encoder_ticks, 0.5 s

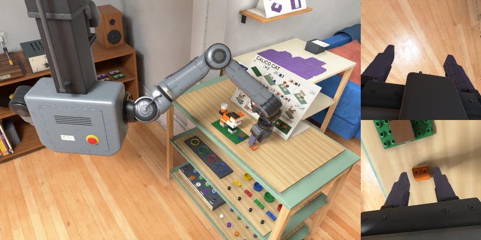R joints 144 44 97 90 54 36 -85, 174 -732 836, 16 12 -98, 58 -82 0, 44. L joints 19 -3 -8 82 0 -101 8, 535 176 602, 0 0 -100, 0 -100 0, 94. Torso joints 241. Base. Camera -851 -429 1755, 78 5 -62, 8 -100 2
3685,2549,3153,3069,2657,2455,1076,44,2260,2019,1959,2982,2052,900,2138,94,241,0,0,2048

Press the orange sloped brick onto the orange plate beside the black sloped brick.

3675,2572,3181,3066,2625,2439,1058,44,2260,2019,1959,2982,2052,900,2138,94,241,0,0,2048
